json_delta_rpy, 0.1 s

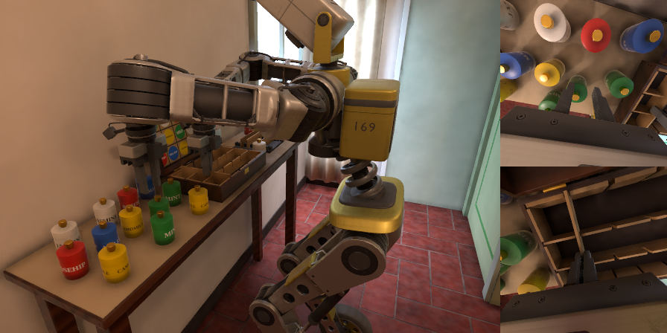R 370 75 58, 1 0 -100, -1 -100 0, 3. L 406 277 96, 0 0 -100, -1 -100 0, 34. Base. Camera -134 808 436, 41 -83 -39, -90 -43 -3

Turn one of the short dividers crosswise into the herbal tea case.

{"right": {"position": {"x": 0.1, "y": 0.0, "z": -2.3}, "grip": 0.00}}
